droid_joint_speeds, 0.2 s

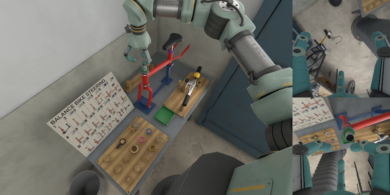R joints 105 45 -105 69 -114 109 -53, 585 -374 417, 0 1 -100, -76 -65 0, 45, tips 0 -31 133, 27 15 133, -26 15 133. L joints 135 58 -106 102 -114 137 -98, 408 349 594, 0 0 -100, 0 -100 0, 142, tips 0 82 147, 71 -41 147, -71 -41 147. Torso joints 481. Base. Camera 246 47 897, 34 -45 -82, -82 -57 -3

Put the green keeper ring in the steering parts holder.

[-0.12, 0.05, 0.00, -0.13, 0.01, -0.13, -0.12, 0.68, 0.000, 0.000, 0.000, 0.000, 0.000, 0.000, 0.000, 0.000, 0.000, 0.00, 0.00, 0.00, 0.00, 0.00, 0.00, 0.00, 0.00, 0.000, 0.000, 0.000, 0.000, 0.000, 0.000, 0.000, 0.000, 0.000, 0.000, 0.000, 0.000, 0.00]
